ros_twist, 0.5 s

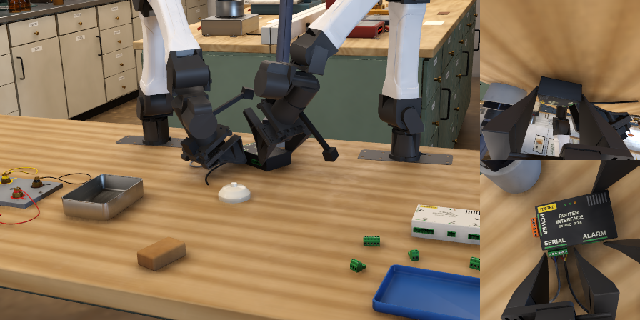R 184 -49 19, -39 23 -89, 53 85 -1, 48. L 185 42 26, -34 -57 -75, 86 -50 -1, 75. Camera 1512 430 479, -89 -32 -32, -32 95 -4

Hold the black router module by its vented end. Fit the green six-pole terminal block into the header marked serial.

right_twist: {linear: {x: 0.020, y: -0.010, z: 0.096}, angular: {x: 0.00, y: 0.00, z: 0.00}}
right_gripper: {position: 0.048}
left_twist: {linear: {x: 0.009, y: 0.015, z: 0.065}, angular: {x: 0.01, y: -0.01, z: 0.01}}
left_gripper: {position: 0.075}
